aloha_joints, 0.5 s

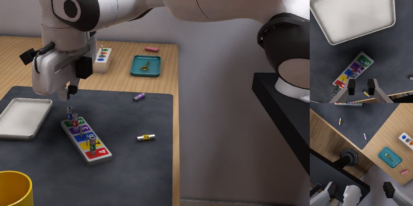R joints 49 -28 -35 138 -6 59 -192, 490 -250 306, 5 20 -98, 52 -84 -15, 80. L joints 8 64 42 55 -39 73 19, 739 -27 95, -1 0 -100, -41 -91 1, 22. Camera 627 771 485, -8 -88 -46, -100 8 4
[0.145, 1.120, 0.735, 0.955, -0.675, 1.276, 0.327, 0.28, 0.856, -0.486, -0.607, 2.416, -0.105, 1.025, -3.344, 1.00]

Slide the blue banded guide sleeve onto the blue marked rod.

[0.165, 1.150, 0.718, 0.930, -0.684, 1.259, 0.326, 0.28, 0.856, -0.486, -0.608, 2.415, -0.104, 1.025, -3.345, 1.00]
